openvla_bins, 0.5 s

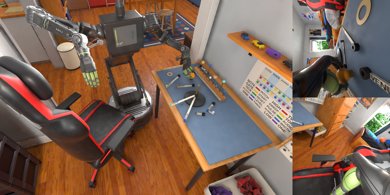R -302 -112 935, 1 67 74, 39 68 -62, 96, tips 15 -12 123, 21 106 124, 4 106 125, -13 107 122, -28 104 102. L 376 -187 1317, 61 78 15, 57 -57 60, 43, tips 15 -18 124, 24 -76 125, 6 -76 125, -10 -42 56, -22 -42 51. Base. Camera 1604, -1 -67 -74

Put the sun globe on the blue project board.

128 128 128 128 128 128 255 128 128 128 128 128 128 128 128 128 128 128 128 128 128 128 128 130 130 128 128 128 75 128 128 128 128 128 128 128 128 128 128 128 128 128 128 128 128 128 128
